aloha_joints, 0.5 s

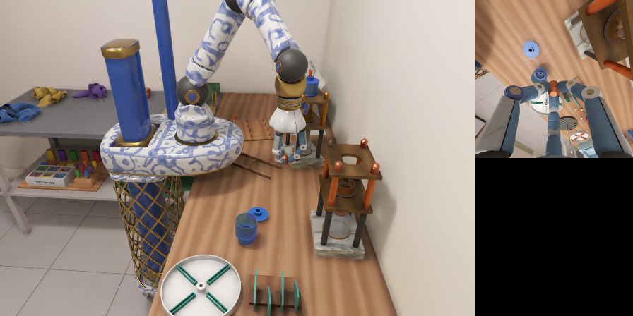R joints -9 26 -65 109 27 61 -2, 360 -283 287, 0 -2 -100, 43 -90 1, 12, tips 0 -15 146, 13 7 146, -11 6 146. Torso joints 586. Base. Camera 287 -1049 762, -6 85 -53, 100 7 -1
[-0.149, 0.460, -1.128, 1.896, 0.464, 1.071, -0.034, 0.09, 0.000, -0.015, 0.146, 0.013, 0.007, 0.146, -0.011, 0.006, 0.146, 0.586, 0.000, 0.000, 0.000]

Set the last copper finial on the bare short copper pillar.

[-0.222, 0.538, -1.077, 1.562, 0.481, 1.321, 0.080, 0.00, 0.000, -0.001, 0.139, -0.004, -0.004, 0.136, 0.005, -0.006, 0.135, 0.586, 0.000, 0.000, 0.000]
